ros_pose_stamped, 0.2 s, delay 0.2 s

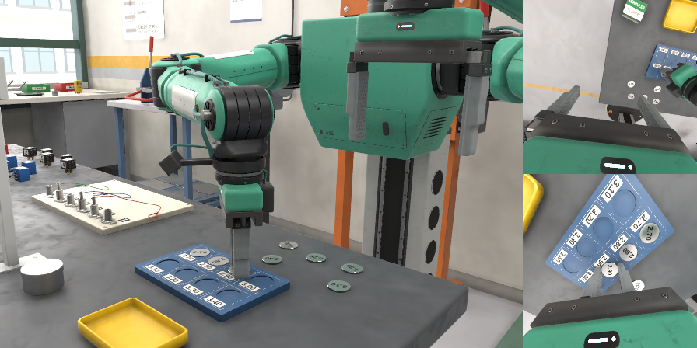R 629 124 22, 0 0 -100, -62 -79 0, 30. L 602 344 224, 0 0 -100, 0 -100 0, 110. Camera 1060 563 298, -71 -66 -23, -68 73 1
right_pose: {position: {x: 0.6295, y: 0.1241, z: 0.0220}, orientation: {x: -0.945, y: 0.327, z: 0.000, w: 0.000}}
right_gripper: {position: 0.0295}
left_pose: {position: {x: 0.6020, y: 0.3443, z: 0.2236}, orientation: {x: 1.000, y: 0.001, z: -0.001, w: 0.001}}
left_gripper: {position: 0.1100}

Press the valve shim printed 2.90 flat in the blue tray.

right_pose: {position: {x: 0.6295, y: 0.1242, z: 0.0219}, orientation: {x: -0.945, y: 0.327, z: 0.001, w: -0.001}}
right_gripper: {position: 0.0445}
left_pose: {position: {x: 0.6023, y: 0.3443, z: 0.2234}, orientation: {x: 1.000, y: 0.001, z: -0.001, w: 0.000}}
